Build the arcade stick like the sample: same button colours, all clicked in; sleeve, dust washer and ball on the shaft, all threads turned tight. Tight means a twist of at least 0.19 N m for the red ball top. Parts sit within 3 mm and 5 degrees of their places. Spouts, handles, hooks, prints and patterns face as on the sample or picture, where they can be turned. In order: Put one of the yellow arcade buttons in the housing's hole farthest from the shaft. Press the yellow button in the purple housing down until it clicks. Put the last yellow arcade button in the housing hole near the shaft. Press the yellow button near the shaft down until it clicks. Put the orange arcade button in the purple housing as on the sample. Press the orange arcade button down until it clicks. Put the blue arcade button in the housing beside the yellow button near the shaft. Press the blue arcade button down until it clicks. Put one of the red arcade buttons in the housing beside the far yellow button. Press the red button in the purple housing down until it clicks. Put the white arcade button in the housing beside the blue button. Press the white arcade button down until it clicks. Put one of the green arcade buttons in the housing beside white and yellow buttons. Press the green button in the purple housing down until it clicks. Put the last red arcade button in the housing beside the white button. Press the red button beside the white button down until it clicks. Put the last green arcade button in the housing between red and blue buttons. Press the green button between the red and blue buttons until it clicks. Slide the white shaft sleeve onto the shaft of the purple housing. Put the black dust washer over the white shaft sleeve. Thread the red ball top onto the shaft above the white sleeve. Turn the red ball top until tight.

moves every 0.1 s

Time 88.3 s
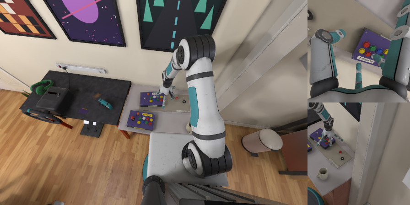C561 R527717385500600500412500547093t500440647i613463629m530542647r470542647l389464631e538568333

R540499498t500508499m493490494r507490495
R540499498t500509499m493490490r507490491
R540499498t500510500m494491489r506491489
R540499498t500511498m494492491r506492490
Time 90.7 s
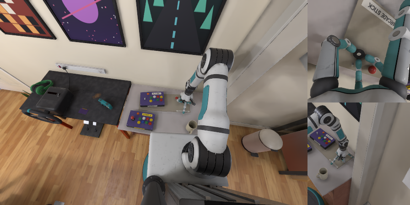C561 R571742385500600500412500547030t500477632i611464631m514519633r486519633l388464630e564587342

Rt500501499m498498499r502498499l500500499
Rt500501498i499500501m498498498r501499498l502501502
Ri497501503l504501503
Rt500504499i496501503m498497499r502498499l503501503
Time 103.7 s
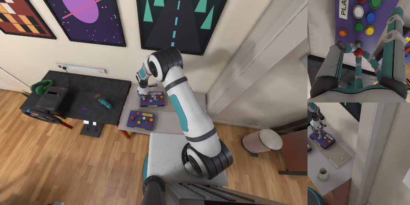C561 R482721386500600499439500421020t500480646i599468640m510514646r490514646l411471645e513579330

R500506499
R500504499501503500500
R501503499501521500500
R501503499500541500500
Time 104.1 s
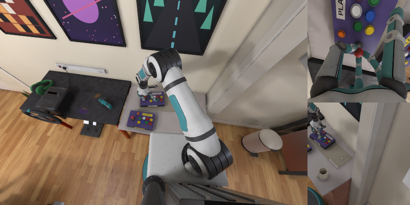C561 R482723386500600500429500429020t500481646i599468640m510514647r490514646l411471645e513580331

R501501500500551500500
R501500500500553500500
R501500500500553500500
R501500501500553500500m492488493r507488493
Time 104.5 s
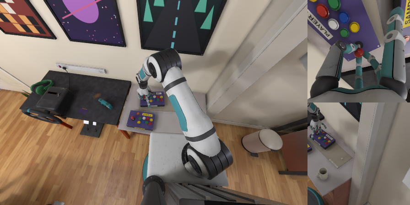C561 R482723386500600500400500498020t500481646i599468640m511514647r490514646l411471645e513580331

R501500501500553500500
R502500500500553500500
R502500500500553500500
R502500500500553500500
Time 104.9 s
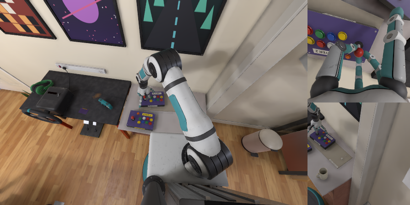C561 R482723387500600499427500568020t500481646i599468640m511514647r490514646l411471645e513580331

R502500500501553500500
R502500500501553500500
R502500500500552500500
R502500500500552500500
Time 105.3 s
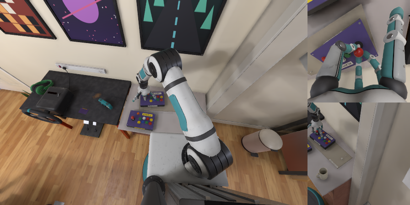C561 R482723387500600500496500600020t500480646i599468640m511513647r490514646l411471645e513580331

R502500500500553500500
R502500500501553500500
R502500499501553500500
R502500499500553500500
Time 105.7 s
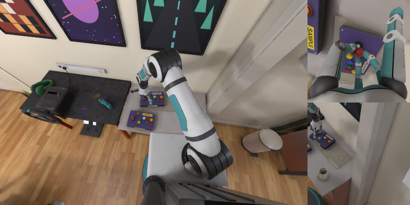C561 R482723387500600500559500580019t500480646i599468640m510513646r490513646l411471645e513580331

R502500499500553500500
R502500499500553500500
R502500499501553500500t500512494m494492495r506493495
R501500499501553500500t500504498m498497498r502497498
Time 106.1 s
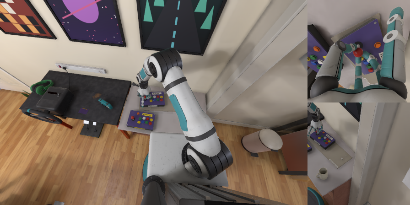C561 R483723386500600500600500506019t500480646i599468640m510513646r489513646l411471645e513580331

R501500499500553500500t500499500m501500500r500501500
R501500499500553500500m501500500
R501500499500550500500t500499500m501500500
R501499498500517500500t500499500m501501500r500500499
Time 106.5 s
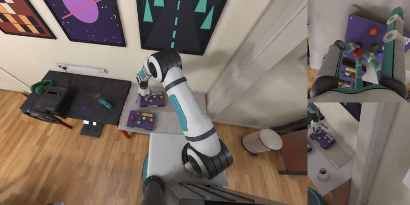C561 R483723386500600500576500435023t500478647i599468640m511514647r489515647l411471645e513580331

R500498499500476500500t500497500m502503500r498502500
R500498499500452500500t500496500r497503500
R501498499500447500500t500498500r498502500
R501498499500447500500i504499497m502503500r498503500l492497496
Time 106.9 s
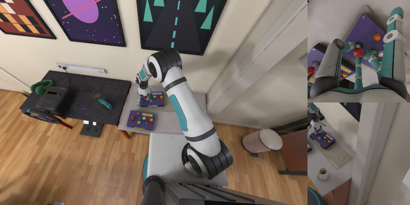C561 R483723386500600500598500483029t500475647i599468640m513516647r487517647l411471645e513580331

R501497500500447500500t500501500i506498496m502503500l485495491
R500498500500446500500i511497491m501503500l484495490
R500498500500446501500i509497493l486496490
R500498499500447501500l490497493
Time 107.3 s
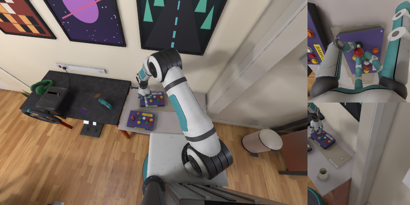C561 R482723386500600500581500558032t500475647i608465634m514519647r485519647l395466635e513580331

R501498500500447500500i505498496l493498494
R501498500500446500500
R501498499500446500500l498499498
R501498499500447500500
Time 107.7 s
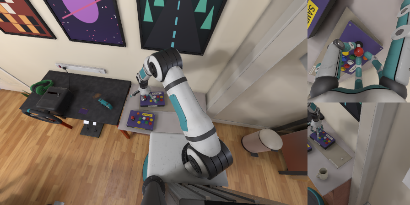C561 R482722386500600500515500599033t500475647i612464630m514520647r485519647l388464630e513579331

R501499499500447500500i501500499
R500499499500447500500
R500499499500447500500
R501499500500446500500
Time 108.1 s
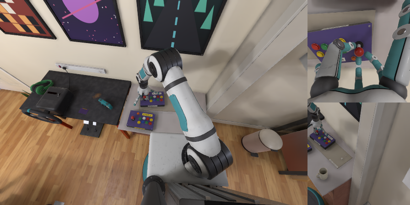C561 R482722386500600500441500581033t500475647i613463629m514520647r485519647l388463629e513579331

R501499500500446500500
R501499499500447500500
R500499499500447500500
R501499499500447500500
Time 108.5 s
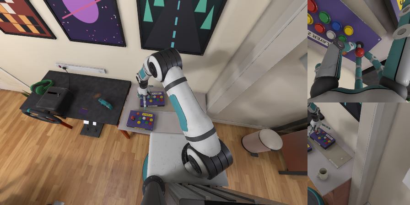C561 R482722386500600500403500524033t500475647i613463629m514520647r485519647l388463629e513580331

R501498499500447500500
R501498499500447500500
R500499499500446500500
R501499499500446500500
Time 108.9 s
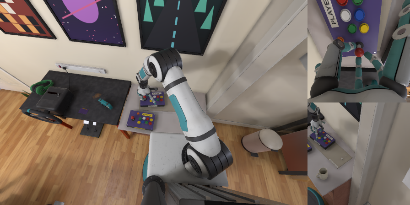C561 R482722386501600500421500439033t500475647i613463629m514520647r485519647l388463629e513580331

R501499499500447501500
R501499499500447501500
R501499499500447500500t500504500m498497500r502497500
R501499499500447500500t500505500m497496500r503496500
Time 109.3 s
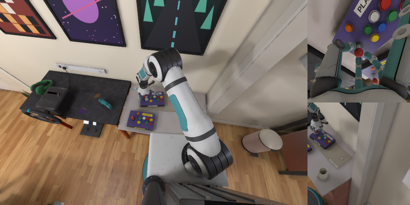C561 R482722386500600500487500401032t500476647i613463629m514519647r486519647l388463629e513579331

R500499499500457500500t500505500m497496500r503496500
R501499499500477500500t500505500m497495500r504496500
Rt500502499m499499499r502499499
Rt500505497i498500502m497496497r504496497l502501502
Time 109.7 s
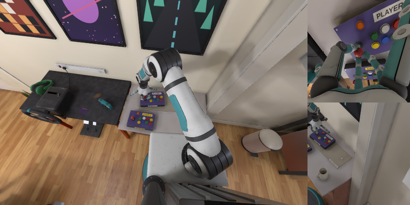C561 R482722386501600500527500404023t500481647i613463629m511516647r487516648l388463629e513579331

Rt500511493i495502505m495492494r507492493l506502505
Rt500515491i494502505m493489493r509489492
R501498500501502500500t500516491i494502505m492488493r510488492l506502505
R501498500501520500500t500523485i494502505m488483488r514482487l506502505
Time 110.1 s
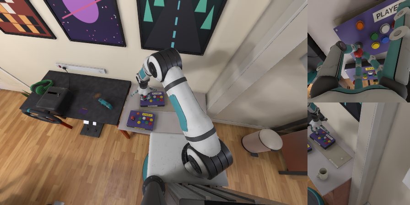C561 R482722386501600500526500403021t500482646i607465634m510515646r488516646l393465634e513579330

R501499499500541500500t500524484i494502505m487482487r514481486l506502505
R501499499500551500500i494502505l506502504
R501499500500553500500i495502504l506502504
R501500500500553500500i498501502m488481486r514480485l507502504
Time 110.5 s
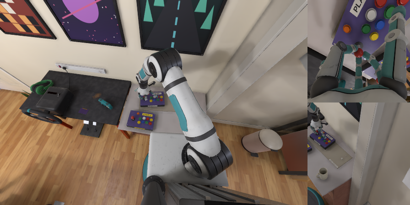C561 R482722386501600500460500409020t500483645i601467639m510515646r489516646l400468639e513580331

R501500500501553500500l507502504
R501500500501554500500l507502504
R501501500500554500500
R501501500500553500500m486482486r513480486l504502502
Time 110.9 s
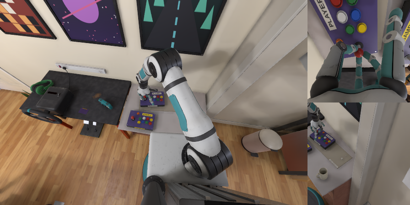C561 R482723386500600499406500465020t500483645i598468641m511515646r489516646l408470644e513580331

R501501500500553500500
R501501500501554500500
R501501500501554500500
R501501500500553500500
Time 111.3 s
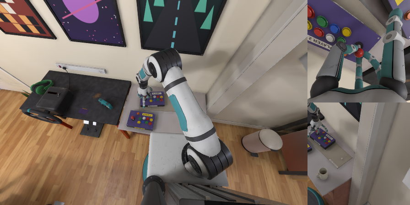C561 R482723386500600500409500542020t500483645i598468641m511515646r490516646l410471645e513580331

R501501500500553500500i501499499r511479486l501500500
R502501500501553500500
R502501500501554500500
R502501500500554500500
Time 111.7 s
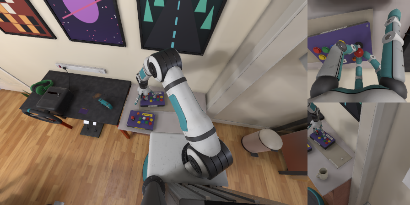C561 R482723386500600500466500594020t500483645i597468642m511514645r489515646l411471645e513580331

R502501500500553500500
R502501500500553500500
R502501500501554500500
R502501500501554500500
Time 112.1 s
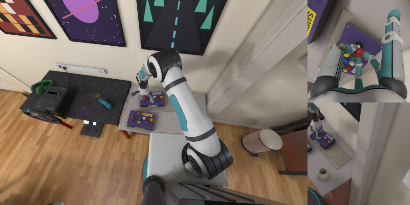C561 R482723386500600500543500590020t500482645i596468642m511514645r489515646l411471645e513580331

R502501499500553500500
R502501499500553500500
R502501499500553500500
R502501499500554500500t500522486m488485489r511482488
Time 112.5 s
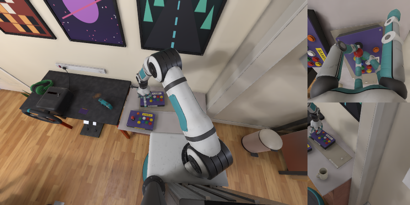C561 R482723386500600500594500533020t500482645i596468642m510514645r488514646l411471645e513580331

R502500499500554500500t500510495i501500499m495493496r505492496
R502500499500553500500t500499500i501500500m501500500r501500500
R502500499500553500500i501500500r500501500
R501500499500554500500m501500500
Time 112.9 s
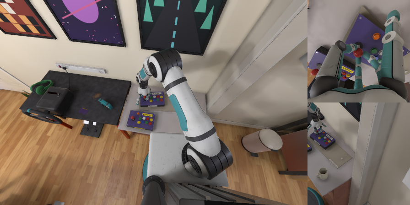C561 R482723386500600500590500456023t500480646i596469643m511515646r488516646l411471645e513580331

R501499499500530500500t500500499m500501499r500500499
R501498499500487500500t500498500i502499498m501502500r499501500l497499499
R501498499501457500500m502503500r498502499
R500498499501448500500t500498499
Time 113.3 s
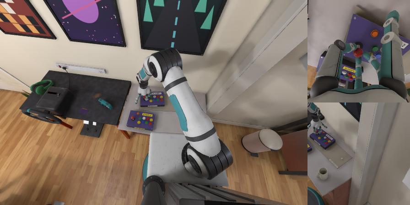C561 R482723386500600500591500459026t500478646i594469644m512517645r487517646l409471644e513580331

R500498499500447500500t500499500m501501500r499501500
R501498499500446500500i507498496l496499498
R501499499500446500500t500499501i508498495m501501501r500501501l488496492
R501499499500447500500i512496491l486495491
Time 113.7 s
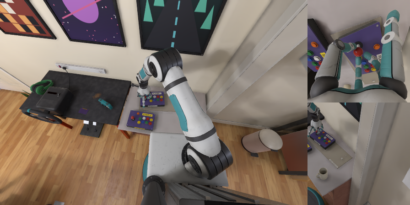C561 R482722386500600500593500536030t500477646i597469642m513518646r486519646l405469642e513579331

R501499499500447500500t500499501i515495489l486495490
R501499499500447500500l489496492
R501499499500447500500t500499500i509497492m501501500l493498494
R501499499500446500500i506498494
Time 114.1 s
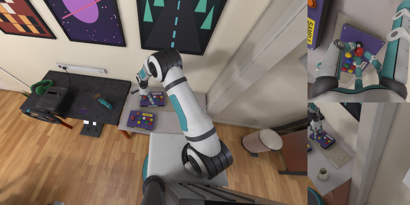C561 R482722386500600500540500592031t500476647i609465633m514519646r486519646l389464631e513579331

R501499499500446500500i504499496
R500499499500447500500
R500499500500447500500l499500499
R501499500500447500500
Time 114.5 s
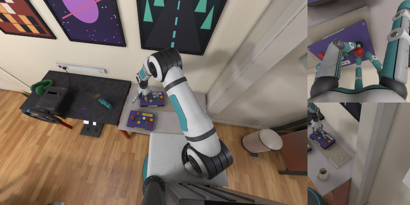C561 R482722386500600500463500593032t500476646i609465633m514520646r486519646l388464630e513580331

R501499499500447500500
R501498499500447500500
R500498499500446500500
R501499499500446500500
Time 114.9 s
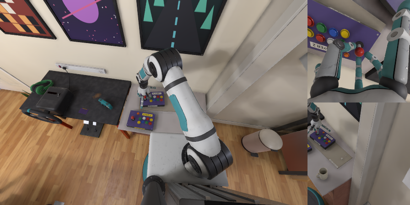C561 R482722386500600500408500538032t500476646i609465633m514520646r486519646l387464629e513580331

R501499499500447500500
R501499499500447500500
R500499499500447500500
R500499499500447500500
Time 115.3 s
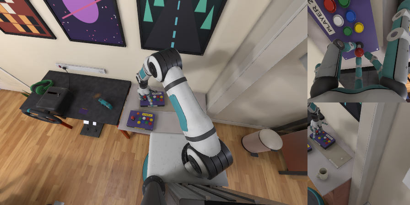C561 R482722386501600500408500461032t500476646i609465633m514520646r486519646l387464629e513580331

R501499499500446500500
R501499499500446500500
R501498499500447501500
R501498499500447501500t500502500m499499500r501498500
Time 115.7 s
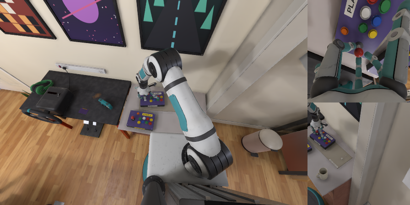C561 R482722386500600500463500407032t500476646i609465633m514520646r486519646l387464629e513580331

R501499500500447500500t500504500m497497500r503496500
R501499499500452500500t500504500
R500499499500471500500t500504500m497496500r503496500
R501499499501490500500t500504500m498496500r500501500
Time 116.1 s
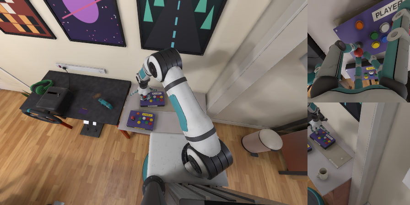C561 R482722386500600500526500403025t500480646i609465633m512517646r487516647l387464629e513580331

Rt500505500m498496500
R501499499500500500500t500505498m497496498r505494497l501500501
Rt500514492i501500499m493490493r511486492l503501503
Rt500519487i497501502m490486489r512484489l506502505
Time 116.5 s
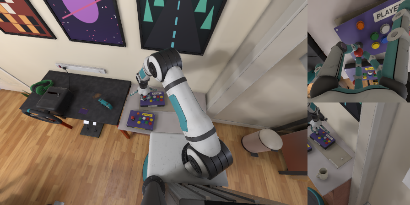C561 R482722386501600500528500404022t500482647i609465633m511515646r488516647l388464630e513579330

R501499499500505500500t500518488i495502504r511486490l506502505
R501499500500524500500t500519489i495501504m490486491r511485491l506502505
R501500500500543500500i498501502l506502505
R501500500501552500500t500520488i499500500m490485490r512484490l506502504
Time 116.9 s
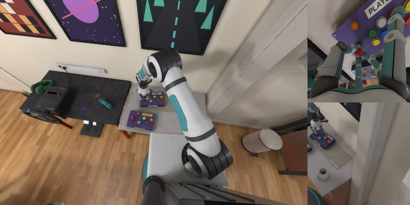C561 R482722386501600500495500400020t500483646i601467639m511515646r489516647l395466636e513580331

R501500499501554500500t500523485i499500500m487482487r514481486l506502504
R501501499500554500500t500525483i499500501m486480485r515479484l507502504
R501501500500553500500i495502503l507502504
R501502500500553500500r514479485l507502504
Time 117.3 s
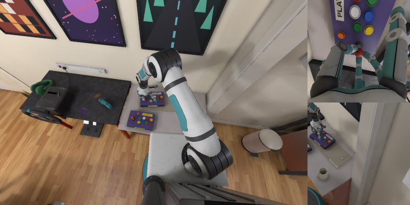C561 R482722386500600499425500434020t500483646i599468640m511515646r489516646l403469641e513580331

R501502500500553500500i497501502l506502503
R501502500500554500500i497501501l505502503
R501502500501554500500
R501503500501553500500
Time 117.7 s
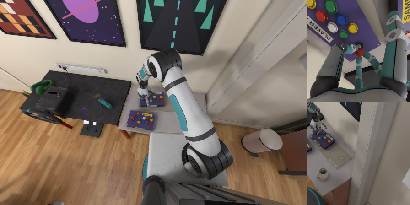C561 R482723386500600500400500507020t500483646i594470643m511514646r490515646l409471644e513580331

R501503500500553500500i496501502m485481485l502500501
R501502500500554500500
R501502500500554500500
R501502500500553500500
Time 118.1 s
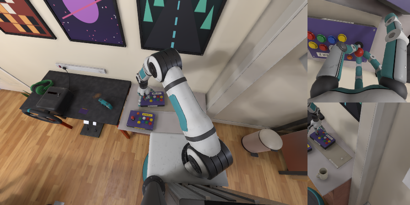C561 R482723386500600500435500576020t500483646i590471645m511514646r490515646l411471645e513580331

R502502500500553500500
R502502500500553500500
R501502500501554500500
R501502500501554500500
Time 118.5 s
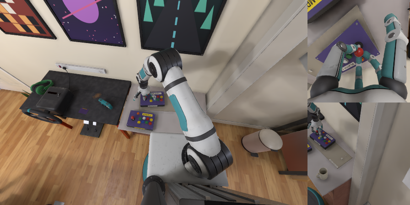C561 R482723386500600500508500600020t500483646i590471645m511514646r489515646l411471645e513580331

R502502500500553500500
R502502500500553500500
R502502500500554500500
R502502500500554500500
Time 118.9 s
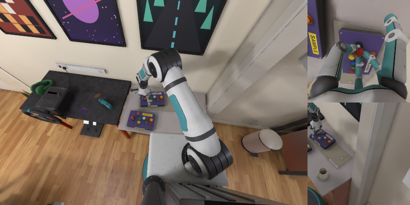C561 R482723386500600500577500564019t500482646i590471645m511514646r489515646l411471645e513580331

R502502499500553500500
R502502499501553500500t501521487m489485489r511483489
R502502499501553500500t500508496m496494497r504493497
R502501499500554500500t500499500m501500500r501500500
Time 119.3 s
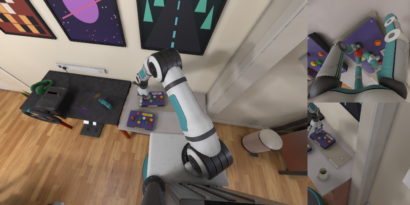C561 R482723387500600501600500491020t500482646i590471645m510514646r488515647l411471645e513580331

R501501499500554500500r500501500
R501501499500552500500m501501500
R501500499500522500500t500500499r500501499
R501499499500480500500t500498499m501502499r499501499
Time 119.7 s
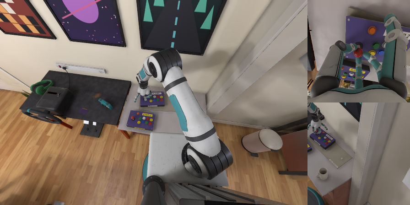C561 R482723386500600500576500435024t500480646i590471645m512515646r488517647l411471645e513580331

R501498499500454500500t500497499m502503499r498502499
R501498499500447500500t500497500m502503500
R501498499500446500500i505498497l494498497
R501498499500446500500i513496492l487496492
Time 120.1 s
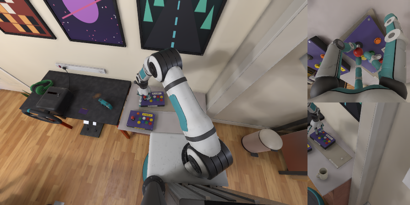C561 R482723386500600500600500491030t500477646i590471645m513518645r486518646l411471645e513580331

R500498499500447500500i516495490m500501501r500501501l487496492
R500499500500447500500t500499501i513496491l487496491
R501499500500446500500i510497492m500501501l490497493
R501499499500446500500i508497493l492497494
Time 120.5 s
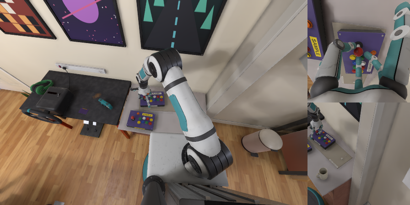C561 R482722386500600500569500573032t500476647i606465634m514519646r486520647l395466635e513580331

R501499499500447501500l494498495
R501499499500447501500l495499496
R501499499500447500500i502500499l497499497
R501499499500446500500i501500499
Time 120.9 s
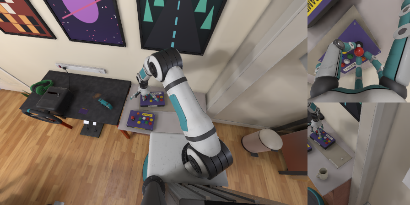C561 R482722386500600500497500600032t500475647i612463629m514520647r486520647l388464630e513579331

R500499499500446500500
R501499500500447500500
R501499499500447500500
R501499499500447500500i502499498
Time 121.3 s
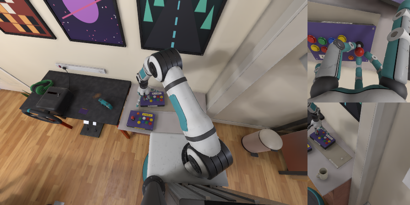C561 R482722386500600499427500568032t500475647i609465633m514520647r486520647l388463629e513580331

R500499499500447500500i502499498
R500499499500447500500
R501499499500446500500i504499496
R501498500500446500500
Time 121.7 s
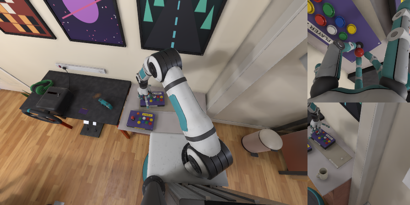C561 R482723386500600499400500495032t500475647i609465633m514520647r486520647l388463629e513580331

R501498500500447501500
R500499499500447501500
R501499499501447500500
R501499499501447500500
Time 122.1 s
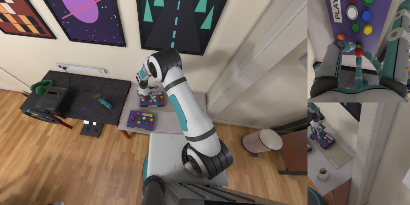C561 R482722386500600500433500426032t500475647i609465633m514520647r486520647l388463629e513580331

R501499499500447500500
R501499499500446500500t500504500m498497500r502497500
R501499499500446500500t500506500m497496500r503495500
R501499499500455500500m497495500r503495500
